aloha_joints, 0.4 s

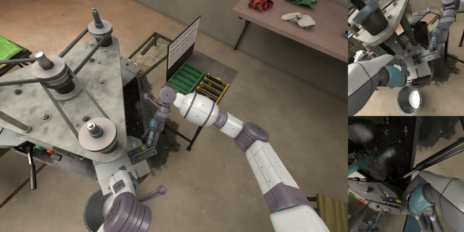R joints 71 55 -25 84 116 -100 91, 689 -334 715, -28 96 5, 0 5 -100, 16, tips 22 40 154, 30 76 155, 6 76 154. L joints 112 19 -72 119 51 -100 72, 630 -135 781, -13 4 -99, -95 29 13, 0, tips 45 -96 117, 40 -137 149, 7 -50 80. Torso joints 209. Base. Camera 512 -158 1461, 18 -44 -88, -85 -52 8
[1.963, 0.328, -1.264, 2.071, 0.897, -1.750, 1.249, 0.00, 0.045, -0.096, 0.117, 0.040, -0.137, 0.149, 0.007, -0.050, 0.080, 1.232, 0.959, -0.428, 1.466, 2.019, -1.742, 1.587, 0.13, 0.022, 0.040, 0.154, 0.030, 0.076, 0.155, 0.006, 0.076, 0.154, 0.209, 0.000, 0.000, 0.000]

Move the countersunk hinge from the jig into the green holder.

[1.963, 0.329, -1.263, 2.071, 0.897, -1.750, 1.248, 0.00, 0.045, -0.095, 0.118, 0.040, -0.136, 0.150, 0.007, -0.050, 0.080, 1.233, 0.959, -0.428, 1.465, 2.019, -1.743, 1.587, 0.02, 0.022, 0.045, 0.154, 0.030, 0.068, 0.155, 0.006, 0.068, 0.154, 0.209, 0.000, 0.000, 0.000]
